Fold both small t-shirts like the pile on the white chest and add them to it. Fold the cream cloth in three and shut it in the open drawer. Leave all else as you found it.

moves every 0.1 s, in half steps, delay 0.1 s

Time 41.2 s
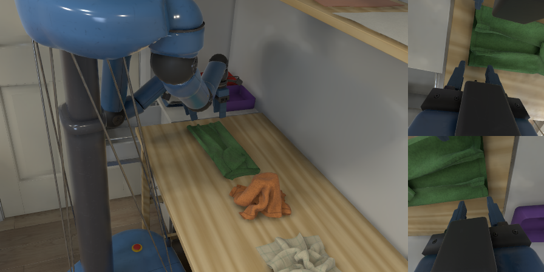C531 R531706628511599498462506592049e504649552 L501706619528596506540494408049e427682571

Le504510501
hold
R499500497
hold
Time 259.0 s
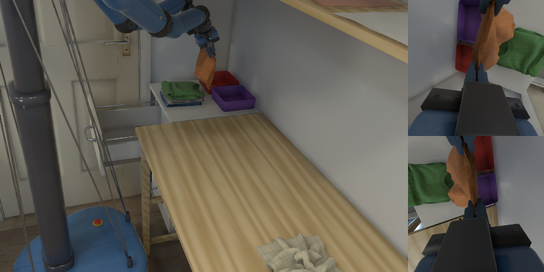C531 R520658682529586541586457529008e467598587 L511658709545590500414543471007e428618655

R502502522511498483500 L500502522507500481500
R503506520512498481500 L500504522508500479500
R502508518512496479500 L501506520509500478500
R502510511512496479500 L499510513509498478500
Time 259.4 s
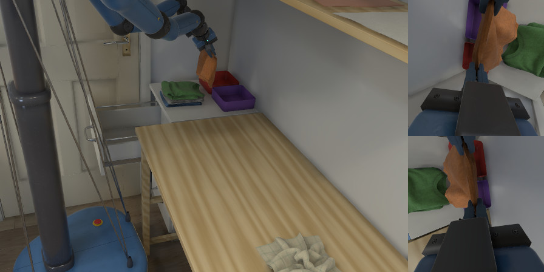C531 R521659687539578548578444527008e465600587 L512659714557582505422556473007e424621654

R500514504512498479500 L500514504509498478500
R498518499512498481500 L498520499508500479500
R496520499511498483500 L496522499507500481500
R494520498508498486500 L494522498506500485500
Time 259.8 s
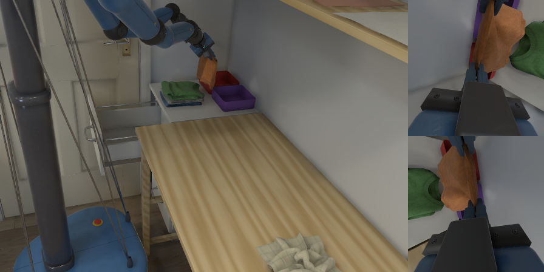C531 R521663688549567555568431523008e461605584 L511663715569571509432569476007e418625651

R493518495506498489500 L494518498504500489500
R497510497 L496510499
R498502499501500498500
hold
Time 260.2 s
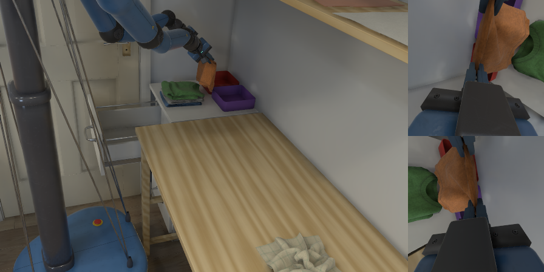C531 R520666688553562558563426522008e460607582 L511666714574566511437574478007e414627648

R501500498
hold
hold
R501498498
R501496496
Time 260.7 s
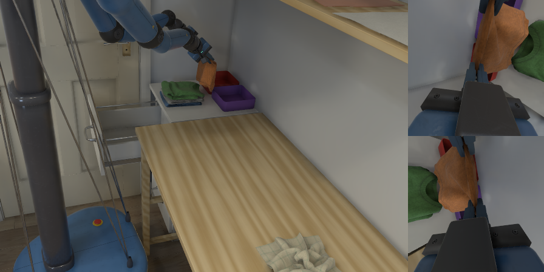C531 R520666687553562558563426522008e460607582 L511666714574566511437574478007e414627648

hold
hold
hold
hold
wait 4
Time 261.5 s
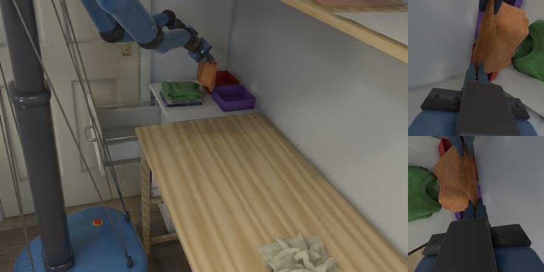C531 R520666687553562558563426522008e460608582 L511666714574566511437574478007e414627648

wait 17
R491502496 L491502496
R479504492 L481504493
R470508489 L471508491
R464510487 L464510488
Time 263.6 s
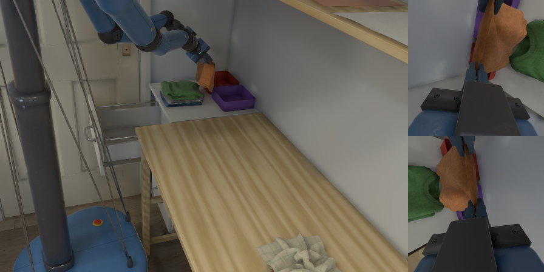C531 R517667686553562558564426522008e458610581 L508667713574567511436574478007e413628647

R461514485 L461516485
R459518484 L459518484
R459520484 L459520484
R459520484 L461522485
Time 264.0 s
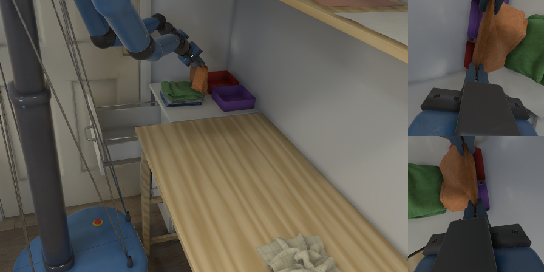C531 R508671683553562558563426522008e453615576 L499671710574566511437574478007e407631642

R459522484 L460524487
R459524484502498501500 L460522487
R461522485503498503500 L458522486
R459524484503496503500 L458524486501500503500
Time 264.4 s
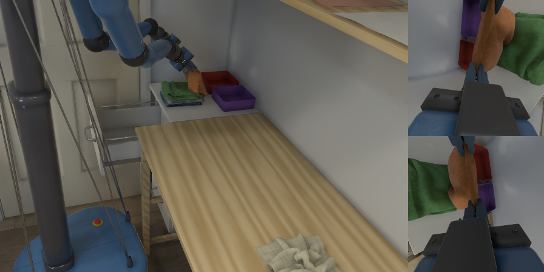C531 R499676680552562559564426522008e448620571 L490676707574566511437574478007e401634636

R461526485 L463526486499500504500
R463528486501498503500 L464530487
R468528488501498503500 L468530490499500502500
R474526490501498503500 L473526492
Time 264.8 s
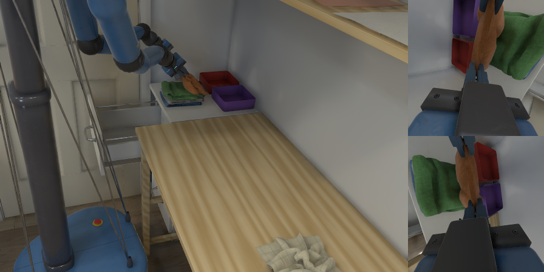C531 R491682677549563561565427522008e445623567 L481682704573568510435573477007e396635631

R479522492 L479522494
R485516494 L487516495
L494508498
hold
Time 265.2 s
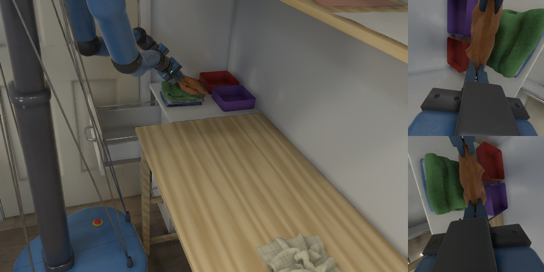C531 R487686676548563561566428523008e443624565 L477686703572568510435572478007e394636629

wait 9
R499500497
hold
hold
R500498500
hold
hold
hold
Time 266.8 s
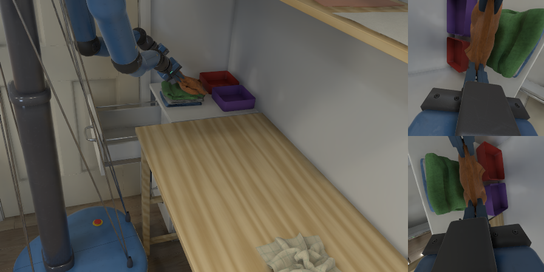C531 R487686676548563561566428523008e443624565 L477687703572568510435572477007e394636629

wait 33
R494506498502500501500 L496504499501500503500
R489512496502498501500 L491512496
R486518492501498503500 L485518494
R484522492501498503500 L481524495
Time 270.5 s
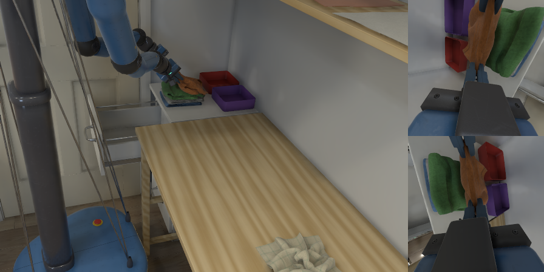C531 R485688675547563562566428523008e443625565 L476688702572569510434572478007e394636628

R479528492503496503500 L479528494499498502500
R478530491 L481530495
R481528493501498503500 L482528495499500502500
R485526494501498503500 L485526494499500504500
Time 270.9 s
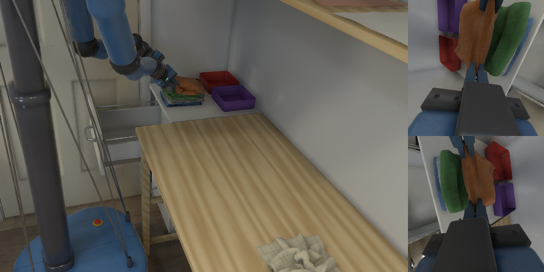C531 R481695674544563564567430523008e442625564 L472695701571570510433571477007e392636627

R488520493 L489520496
R491514495 L493516497
R497508497
R498502499501500503500 L498500499
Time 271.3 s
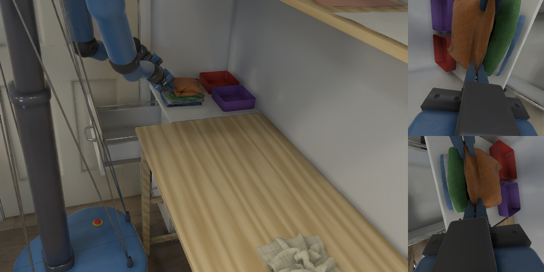C531 R479699673543563564568430523008e441625565 L469699700570571509432570476007e392636626

hold
R501498498
hold
L499500502
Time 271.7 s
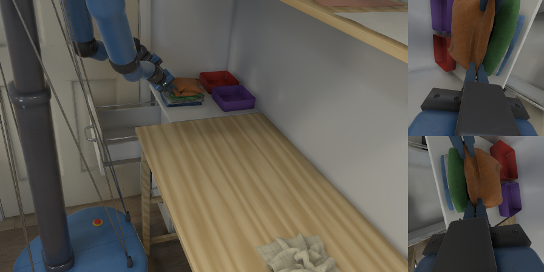C531 R479699673543564564568431523008e442625565 L469699700570571509432570476007e392636626

hold
hold
R498500499 L496500499
R496502499 L491502496
R494502498 L489502496
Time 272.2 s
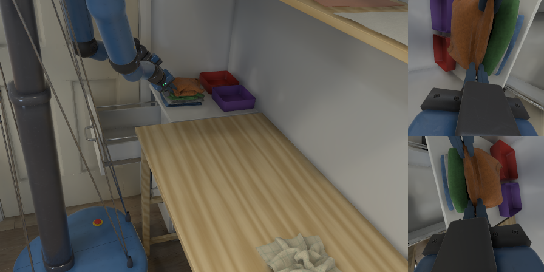C531 R479699673543564564569431523008e441625565 L469699700570571509432570476007e392636626

R495500496501498498512 L490500498500500500513
R499498497 L496498500
R504494501500500500526 L502496501500500500527
R507492503 L507494503
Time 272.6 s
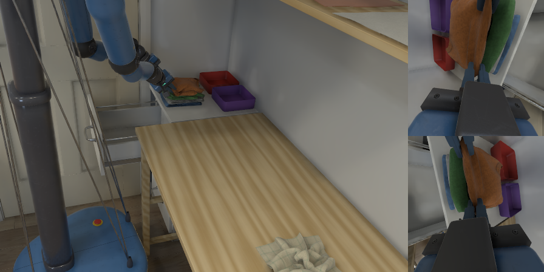C531 R478699672543563565568430523016e441625564 L467699699570571509432570476019e391636625

R509490504 L509492504
R507492503 L507490503
R506494500 L506492500
hold
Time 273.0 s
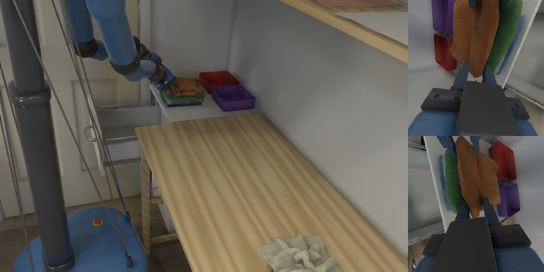C531 R480697673543563565568431523034e442625564 L469697700570571509432570476034e392636626

R501496498 L498498499
R495490492501498503500 L486492497
R489484479500498504503 L475484493500500500503
R487472467499498508500 L465474491500500504500
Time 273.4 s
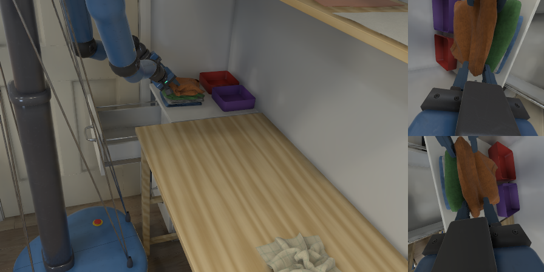C531 R479696672541564565569431524034e442626562 L467696700570571509432570476034e391636625

R490464460499498513506 L457466488498500510505
R495460456499498515500 L460462487494500515500
R503460454495500513500 L468462488493498519500
R511464455491504514500 L482466491493494519500
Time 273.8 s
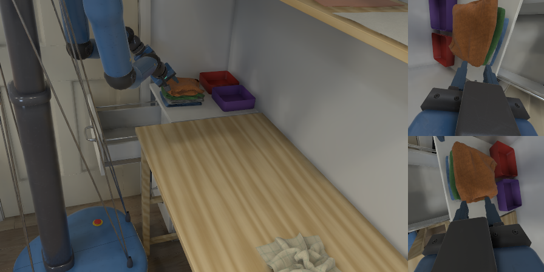C531 R478688662534568565575438525040e440632549 L458688697563577507427563475039e389637620

R520468454489508513500 L493468489492492516503
R527470452485512511500 L502468488492488514500
R529472451485514511503 L511470487493486512500
R528474449485514511500 L515472484493486512500
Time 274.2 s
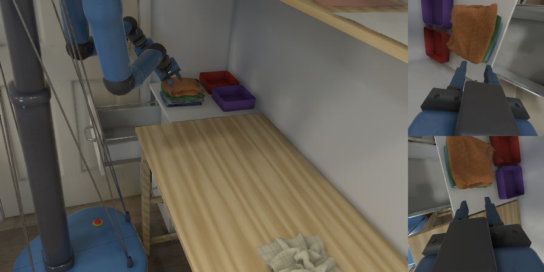C531 R482680652531577556582449526040e440634543 L457681695553585508422552465042e388637620

R528474449483514511504 L513470483492488514500
R530472449483514511500 L512470485492488514500
R532470450483514511500 L514472486492486514503
R529472451483514511500 L514472486493486512500
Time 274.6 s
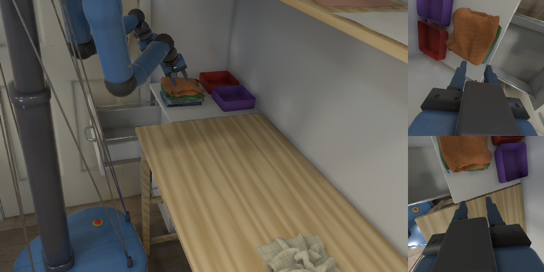C531 R488674640529586543588459522044e442634541 L460675691542590508421541455042e390637622

R529472453483514511500 L512472485493486512500
R523478462488512508500 L509478486494490511500
R514486473492508505503 L507484492495494507500
R508492486
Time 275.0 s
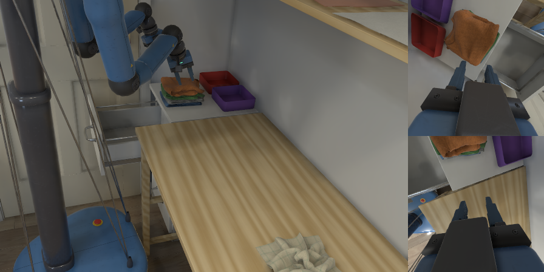C531 R493669630526592531593468518044e444633542 L463669688534594507422532446045e393636625

R503496497497502501500 L499498497
hold
L500500500500500500500
hold
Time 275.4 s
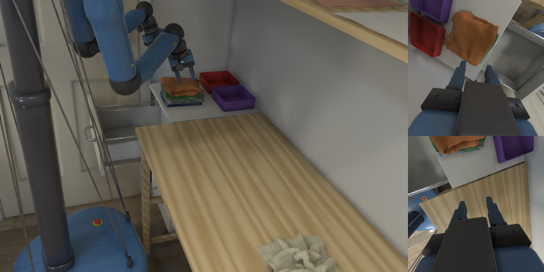C531 R494668629525592529594469517047e445633543 L463669688533594507423531445045e394636625

hold
hold
B500493500
B500482500
B500470500
